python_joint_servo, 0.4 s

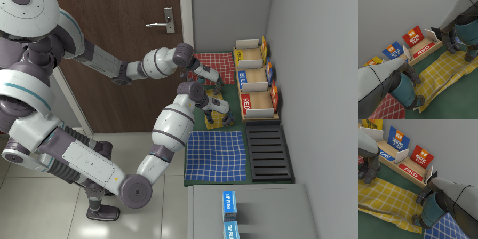R joints 77 21 -60 102 20 -89 60, 751 46 22, 0 0 -100, 100 0 0, 37, tips 21 30 153, 29 87 154, 6 87 154. L joints 47 24 -13 115 17 -90 20, 718 231 23, 1 0 -100, -100 0 -1, 36, tips 21 -29 153, 30 -86 154, 6 -86 154. Torso joints 424. Base. Camera 689 -820 1125, -8 62 -78, 100 3 -8
right.servo_j([1.339, 0.365, -1.051, 1.785, 0.351, -1.560, 1.050])
right.gripper.move(0.037)
right.move_thumb(0.021, 0.030, 0.153)
right.move_index(0.029, 0.087, 0.154)
right.move_middle(0.006, 0.087, 0.154)
left.servo_j([0.816, 0.411, -0.220, 2.005, 0.298, -1.569, 0.353])
left.gripper.move(0.036)
left.move_thumb(0.021, -0.029, 0.153)
left.move_index(0.030, -0.086, 0.154)
left.move_middle(0.006, -0.086, 0.154)
torso.move(0.424)
base.move(0.000, 0.000, 0.000)

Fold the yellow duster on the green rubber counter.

right.servo_j([1.334, 0.371, -1.049, 1.801, 0.352, -1.569, 1.053])
right.gripper.move(0.031)
right.move_thumb(0.021, 0.036, 0.152)
right.move_index(0.030, 0.085, 0.154)
right.move_middle(0.006, 0.085, 0.154)
left.servo_j([0.804, 0.411, -0.221, 2.021, 0.294, -1.573, 0.359])
left.gripper.move(0.039)
left.move_thumb(0.022, -0.026, 0.154)
left.move_index(0.030, -0.087, 0.155)
left.move_middle(0.006, -0.087, 0.154)
